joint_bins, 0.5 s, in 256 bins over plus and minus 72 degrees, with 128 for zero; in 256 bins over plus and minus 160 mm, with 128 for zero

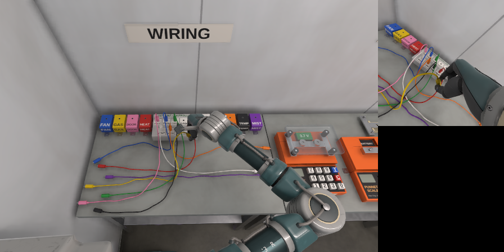R joints 87 67 -88 111 75 -56 41, 543 -198 180, -8 17 -98, 98 19 -4, 2, tips 16 34 124, 16 58 126, 6 45 62, -10 43 56, -22 42 51. Torso joints 687. Base. Camera 114 -176 910, 54 -2 -84, -2 -100 1

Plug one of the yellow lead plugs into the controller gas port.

112 102 139 69 184 144 73 0 129 134 123 129 122 123 128 128 128 128 128 128 128 128 128 129 128 128 128
